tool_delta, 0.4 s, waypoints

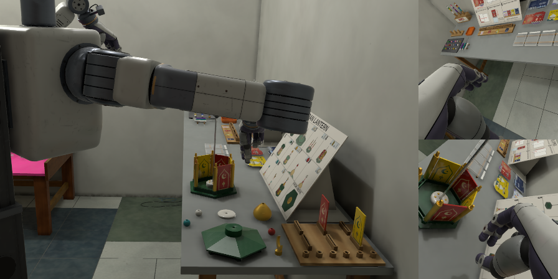R 132 375 1167, 9 99 4, 3 -4 100, 17, tips 15 31 125, 24 62 125, 6 63 125, -10 40 66, -21 39 59. L -372 124 1497, 0 100 0, -63 0 -77, 96, tips 15 12 123, 21 -106 124, 4 -106 125, -13 -107 122, -28 -104 102. Base. Camera 528, 1 27 96, 100 -4 0

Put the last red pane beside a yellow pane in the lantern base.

R442438508507498552500t500500500i500499500m500500500r500500500l501500499 L500500500 B500500500
